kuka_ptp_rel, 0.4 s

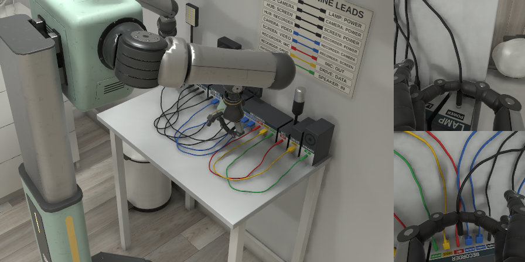R joints 77 21 -109 91 -57 -14 61, 506 -49 73, 8 13 -99, -11 99 12, 0, tips 0 -11 129, 23 77 146, 0 7 131, -23 77 146. L joints 73 37 -119 41 -53 39 18, 566 395 29, -10 -34 -94, -10 94 -33, 0, tips 0 11 130, 23 -78 145, 0 -6 132, -23 -78 145. Torso joints 867. Base. Camera -417 -1118 1156, 47 64 -61, 82 -58 2

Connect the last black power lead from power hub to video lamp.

R: PTP_REL {A1 -0.05, A2 0.01, A3 -0.03, A4 -0.34, A5 0.13, A6 0.24, A7 -0.30}
R: GRIP(0.5)
L: PTP_REL {A1 -0.12, A2 1.79, A3 2.46, A4 2.23, A5 1.90, A6 -2.81, A7 -0.49}
L: GRIP(0.5)
